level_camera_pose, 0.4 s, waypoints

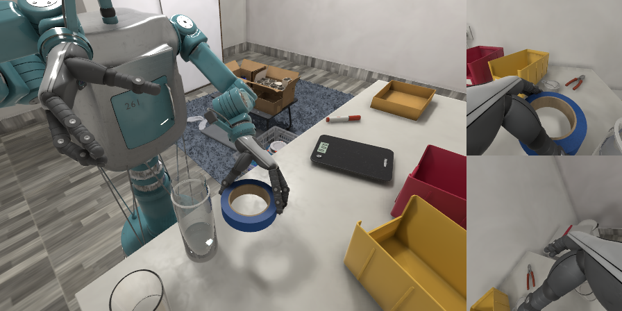R -141 156 278, 88 39 -28, -39 24 -89, 96, tips 15 -12 123, 21 106 124, 4 106 125. L 20 411 361, -28 71 -64, -92 0 40, 96, tips 15 18 120, 22 -110 122, 4 -107 125. Camera 556, -3 63 78, 100 4 0
R465539319588539472461524411096t500500500i500500500m500500500 L505603340472571436408500540096t500500500i500500500m500500500

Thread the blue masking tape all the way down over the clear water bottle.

L504581340473572436408500539096t499487503i499515505m500507501
